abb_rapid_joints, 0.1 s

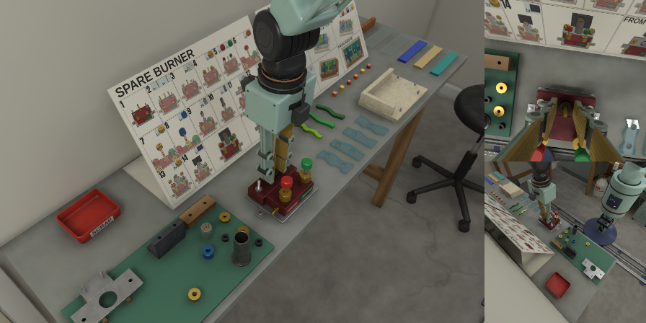R joints 16 42 103 0 34 -16, 773 -219 73, 0 0 -100, 0 -100 0, 34. Torso joints 147. Camera 408 293 753, 46 -51 -73, -74 -67 0
MoveAbsJ [16.4,42.5,103.1,0.0,34.5,-16.5], vmax, fine, tool0;
g_MoveTo 33.8;
Set_torso [146.6];

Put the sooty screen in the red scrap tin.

g_MoveTo 1.0;
